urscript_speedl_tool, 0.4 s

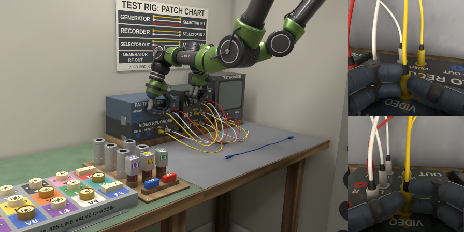R 117 262 1441, -1 100 4, -65 2 -76, 4, tips 0 -10 126, 12 11 129, -12 11 130. L -35 281 1305, 24 94 24, -77 34 -54, 3, tips 0 9 126, 12 -11 130, -12 -11 130. Base. Camera 413, 1 21 98, 100 -3 0

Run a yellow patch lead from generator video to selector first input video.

speedl(in_tool([0.002, 0.000, -0.001, 0.00, 0.00, 0.00]), a=5) # right
rq_move(213) # right
set_thumb([0.000, -0.035, 0.015]) # right
set_index([0.000, 0.030, 0.008]) # right
set_middle([0.000, 0.037, 0.010]) # right
speedl(in_tool([0.001, 0.000, -0.001, 0.00, 0.00, 0.00]), a=5) # left
rq_move(231) # left
set_thumb([0.000, 0.015, 0.003]) # left
set_index([0.000, -0.016, 0.003]) # left
set_middle([0.000, -0.017, 0.003]) # left
set_base([-0.001, 0.000, 0.001])
